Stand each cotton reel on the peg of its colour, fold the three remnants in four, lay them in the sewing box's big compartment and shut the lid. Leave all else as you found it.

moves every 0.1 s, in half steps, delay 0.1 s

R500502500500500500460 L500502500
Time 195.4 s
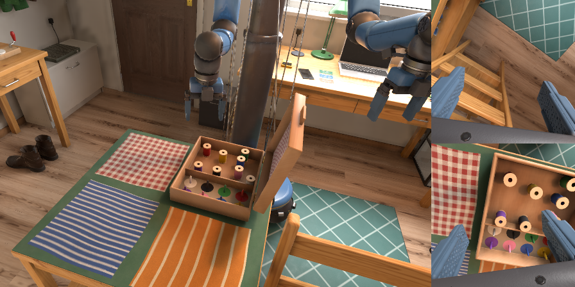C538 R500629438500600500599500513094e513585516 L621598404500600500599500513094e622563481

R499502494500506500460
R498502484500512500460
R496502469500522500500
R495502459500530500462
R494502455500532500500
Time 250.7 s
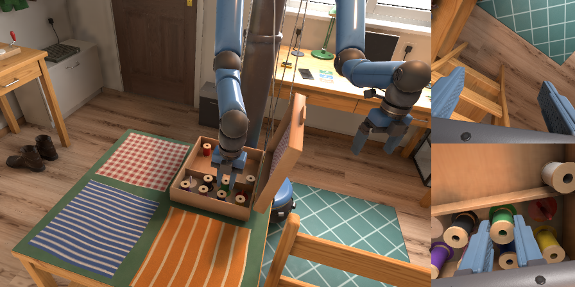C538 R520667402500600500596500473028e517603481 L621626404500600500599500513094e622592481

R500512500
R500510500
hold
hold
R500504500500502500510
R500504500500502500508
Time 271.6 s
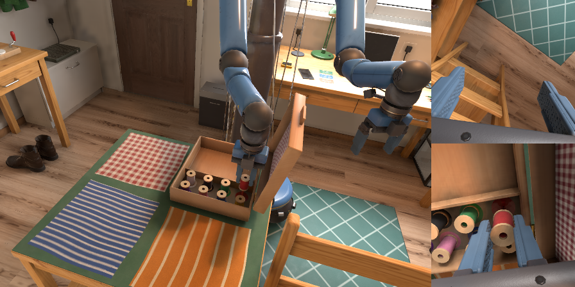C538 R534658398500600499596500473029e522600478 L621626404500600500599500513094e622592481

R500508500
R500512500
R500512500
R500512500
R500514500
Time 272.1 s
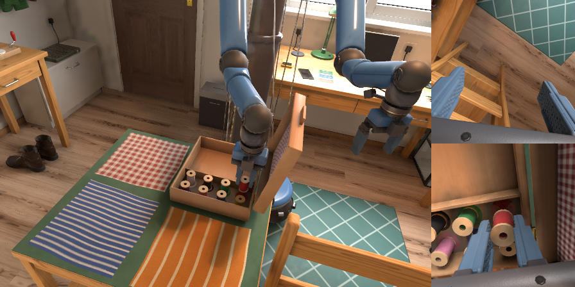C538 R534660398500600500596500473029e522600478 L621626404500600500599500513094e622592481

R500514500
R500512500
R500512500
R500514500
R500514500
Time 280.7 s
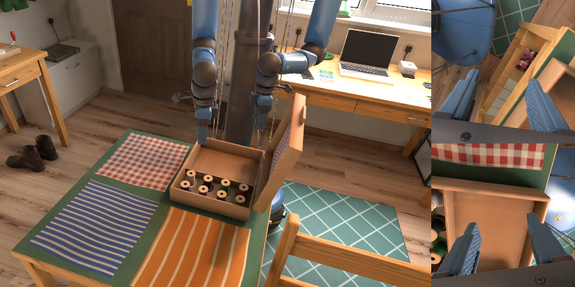C538 R499651441502600500497500600060e498602522 L551650468501600501503501400060e607602527

B501499498
B502497497
B503495495
B503494495
B503494495
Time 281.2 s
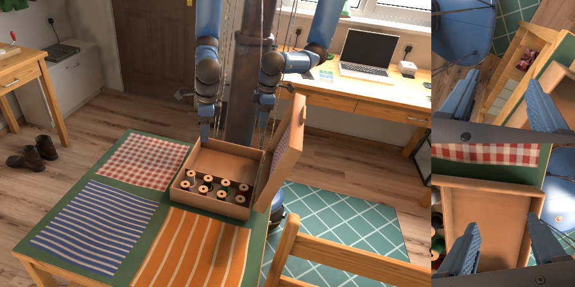C538 R500650442500600500498500600060e497602522 L551650468500600500502500400060e606602526

B503494494
B503495494
B504495494
B505494493
B505493492
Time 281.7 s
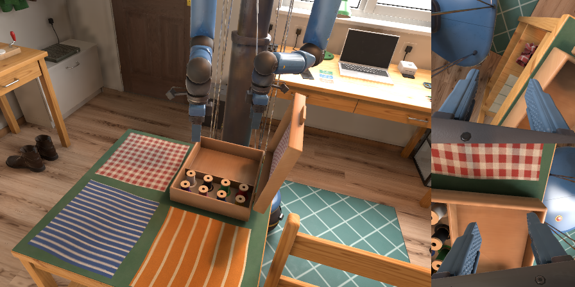C538 R493649442500600500501500600060e493602522 L546650467500600500499500400060e602602523

R504500502 B505493492
B505493493
B506493493
R515494508500500502500 B506494492
B505491489
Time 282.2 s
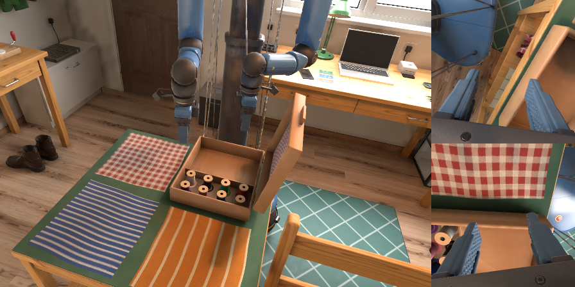C538 R484650441501600500503500600060e488602522 L537650464501600501496501400060e599602521

B504489489
R502500502 B504488489
B504488489
B505489490
B505490491
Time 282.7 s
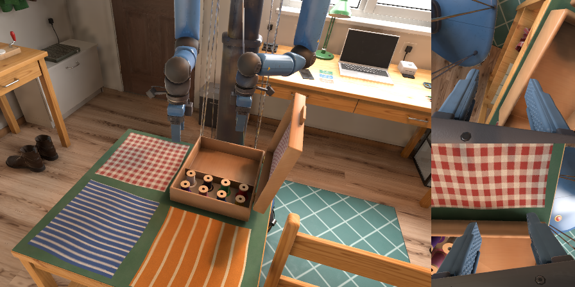C538 R477650441500600500508500600060e482602522 L531650462500600500492500400060e595602517

B505491492
B504492492
B504493492
B504493493
B504493493
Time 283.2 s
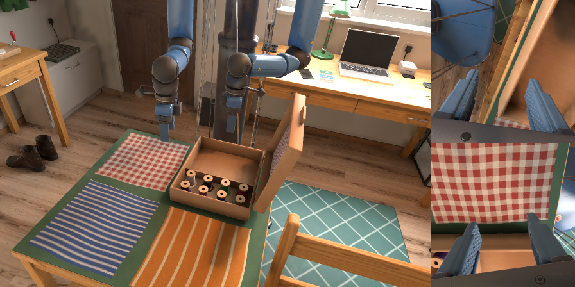C538 R469650441500600500511500599060e477602522 L524650460500600501489501401060e589602513

B503494494
B503495495
B502496496
B502497496
B502497497
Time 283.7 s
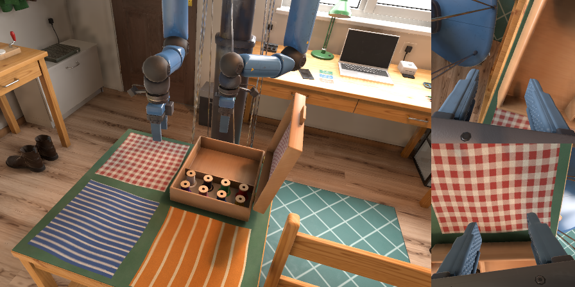C538 R463650441500600500513500599060e473602521 L518650458500600500487501401060e585602510

B501498498
B500498498
hold
hold
hold
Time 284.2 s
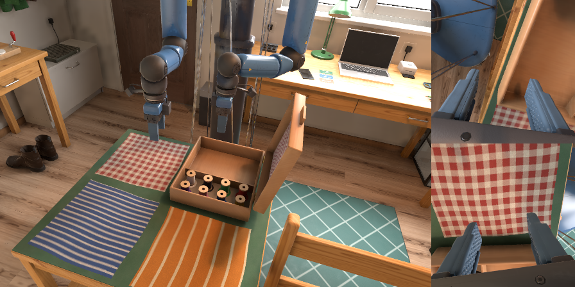C538 R461650441500600500514500599060e472602522 L517650458500600500486500401060e583602509

hold
hold
hold
R502500502 L502500502
hold
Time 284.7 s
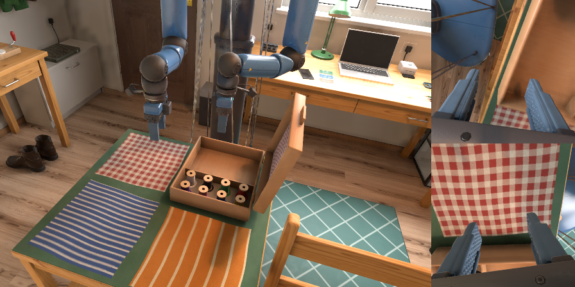C538 R461650441500600500514500599060e472602522 L517650458500600500486500401060e583602509

hold
hold
hold
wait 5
R504500502 L504500502
hold
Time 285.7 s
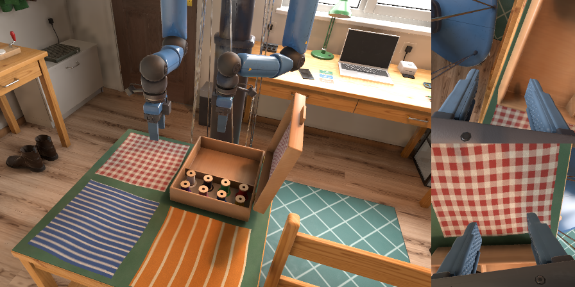C538 R461649441500600500514500599060e472602522 L517649458500600500486500401060e583602509

hold
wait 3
B500498499
B501496497
B501495496
hold
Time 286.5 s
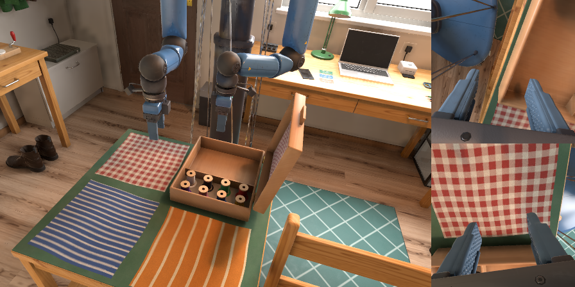C538 R460649441500600500514500599060e471602522 L516649459500600500486500401060e583602509

hold
hold
hold
R504500502 L504500502
R502500502 L502500502
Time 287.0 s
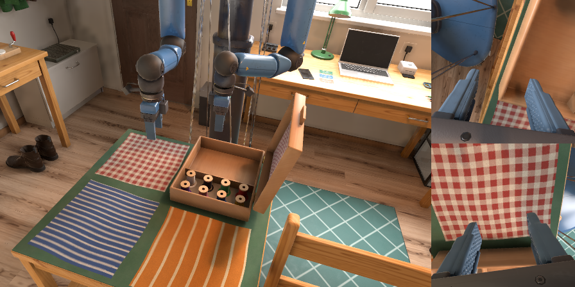C538 R459649442500600500515500599060e470602522 L515649459500600500485500401060e582602509

hold
hold
hold
hold
hold
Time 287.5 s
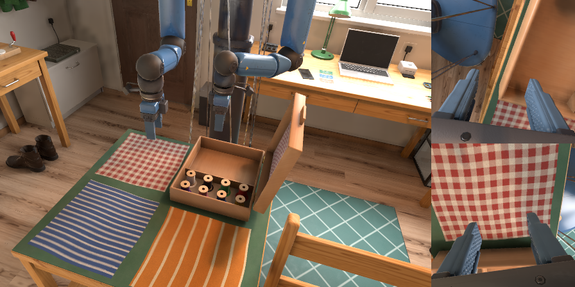C538 R458649442500600500515500599060e470602522 L514649459500600500485500401060e582602509

hold
hold
hold
R502500502 L502500502
hold
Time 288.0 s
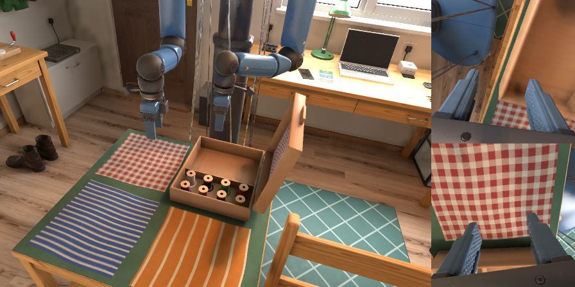C538 R459649442500600500515500599060e470602522 L514649459500600500485500401060e582602509

hold
hold
hold
B500498499
B499492497
B498483492
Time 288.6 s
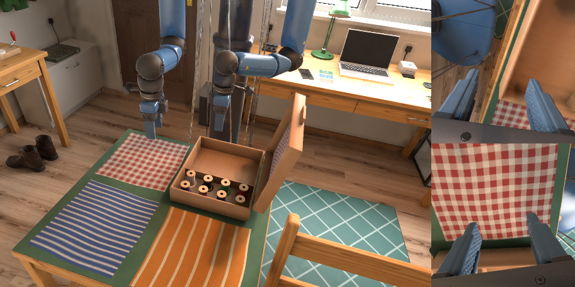C538 R458649442500600500515500599060e470602523 L514648459500600500485500401060e581602509

B497473488
B496464484
L496502503 B496458482
B495455480
B495455479
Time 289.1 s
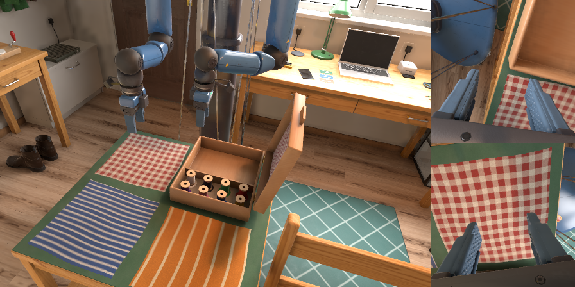C538 R438649450500600500519500598060e454602529 L495648464500600500481500402060e565602510

B494458480
B496463483
B498469486
B500478490
B500487495
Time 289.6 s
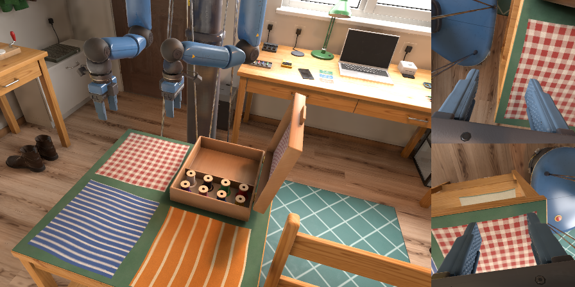C538 R411649463500600499526501596060e432602537 L469648474500600500474500404060e539602512

hold
hold
hold
hold
hold
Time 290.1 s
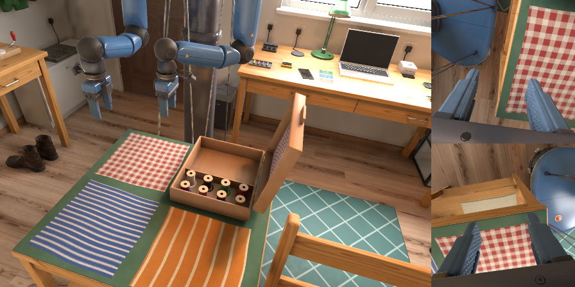C538 R408648465500600499527501596060e428602538 L465648475500600500473500404060e536602513

hold
hold
hold
hold
hold
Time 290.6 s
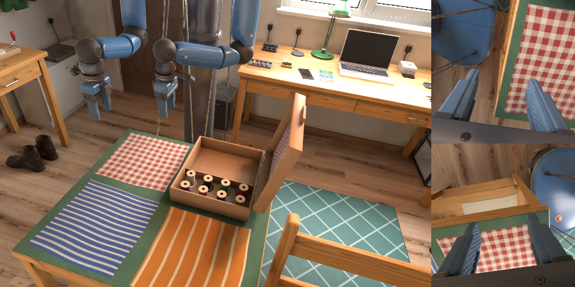C538 R407649464500600500527500596060e428602538 L465648474500600500473500404060e535602513

R512508487 L505508480
R521514476 L505512462
R530518468 L505516444
R537520462 L508520435
R541520461 L511522431
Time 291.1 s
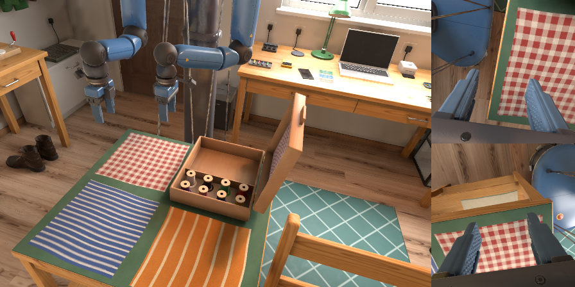C538 R411650462500600500527500596060e428602536 L466649469500600500473500404060e533602511

R541520461 L511522431
R542522459 L509520431
R541524461 L509522431
R537526464 L509524433
R532530468 L510526435
